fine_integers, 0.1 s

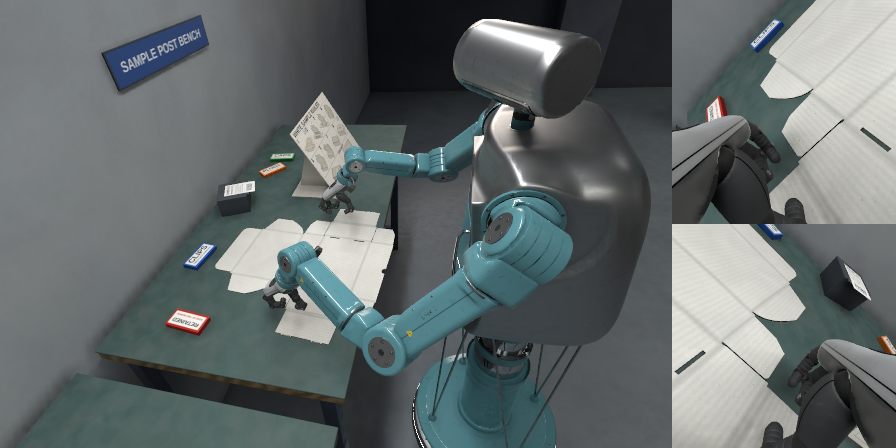R 548 -284 824, -17 1 -98, 98 -3 -17, 29, tips 16 16 107, 16 77 108, 6 44 74. L 560 146 824, -18 1 -98, -98 3 18, 29, tips 16 -16 107, 16 -78 108, 6 -43 74. Base. Camera 171 713 1604, 29 -74 -61, -95 -29 -10
54813,-28359,82440,-21602,-20928,1776,2910,1580,1644,10713,1592,7750,10774,613,4359,7408,56045,14583,82365,20985,-21655,-1976,2942,1574,-1611,10682,1602,-7775,10755,622,-4333,7407,0,0,0

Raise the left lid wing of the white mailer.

54816,-28370,82351,-21608,-20926,1775,2935,1645,1636,10715,1578,7755,10766,613,4378,7491,56046,14594,82269,20987,-21652,-1967,2946,1642,-1623,10702,1600,-7790,10760,623,-4334,7418,0,4,0
